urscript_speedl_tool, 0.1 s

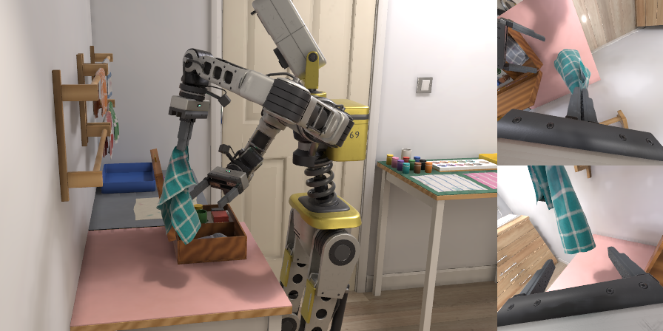R -107 475 1440, -58 37 -73, -78 1 63, 100. L -159 299 1329, -19 98 -7, -42 -15 -89, 2. Base. Camera 716, 0 25 97, 100 -2 0

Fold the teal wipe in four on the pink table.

speedl(in_tool([0.007, 0.005, 0.087, 0.04, 0.07, 0.10]), a=5) # right
rq_move(16) # right
speedl(in_tool([0.000, 0.000, 0.000, 0.00, 0.00, 0.00]), a=5) # left
rq_move(255) # left
set_base([0.000, 0.000, 0.00])
